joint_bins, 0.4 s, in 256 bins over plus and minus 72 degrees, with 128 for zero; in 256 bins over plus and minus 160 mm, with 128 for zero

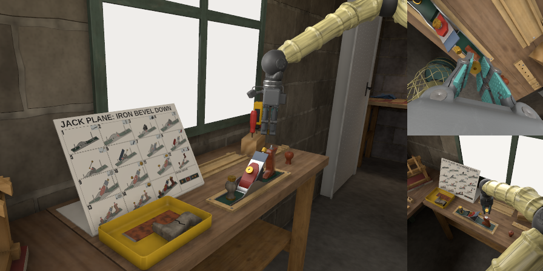R joints 141 45 21 104 -59 -59 -150, 722 -401 184, 0 0 -100, -2 -100 0, 19. Torso joints 681. Base. Camera 773 658 426, 16 -95 -26, -98 -18 3

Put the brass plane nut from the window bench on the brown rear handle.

130 129 128 133 127 128 126 20 128 128 128 128
